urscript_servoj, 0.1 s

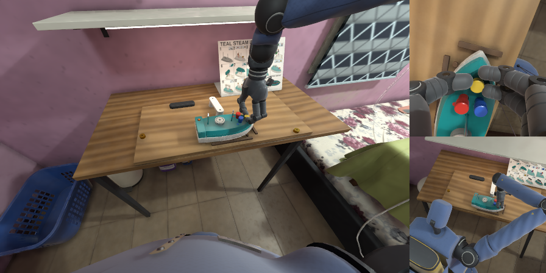R joints 131 35 -120 125 -71 26 -31, 602 -168 87, -4 -5 -100, -90 -43 6, 9, tips 0 -18 159, 15 10 158, -15 17 160. Torso joints 465. Base. Head 3 48. Camera 134 -1 478, 67 3 -74, 5 -100 0
servoj([2.2894, 0.6051, -2.0899, 2.1834, -1.2409, 0.4588, -0.5380])
rq_move(240)
set_thumb([0.000, -0.018, 0.159])
set_index([0.015, 0.010, 0.158])
set_middle([-0.015, 0.017, 0.160])
set_torso([0.465])
set_base([0.000, 0.000, 0.0000])
set_head([0.0455, 0.8366])

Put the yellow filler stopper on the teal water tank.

rq_move(246)
set_thumb([0.000, -0.017, 0.159])
set_middle([-0.015, 0.014, 0.159])
set_base([0.000, 0.000, -0.0002])
set_head([0.0455, 0.8356])
